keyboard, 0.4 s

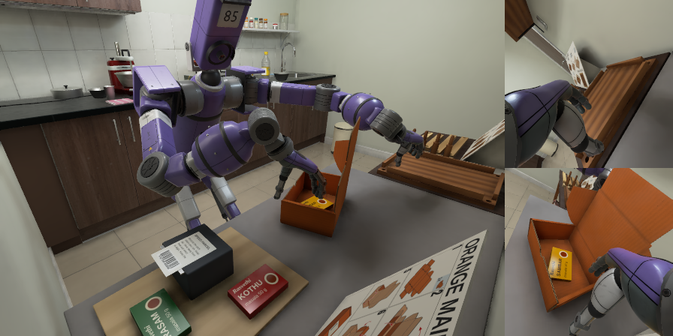R 121 359 603, -1 100 -1, 98 1 21, 95, tips 15 -10 124, 21 100 125, 4 100 125, -13 101 122. L 554 367 850, 23 93 29, -91 31 -29, 63, tips 15 -8 124, 21 -86 126, 4 -86 125, -12 -86 122. Base. Camera 1238, 0 43 90, 100 0 0

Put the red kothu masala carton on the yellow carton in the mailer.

R> a34 f7 s66 e17 x3 thumb 0 3 0
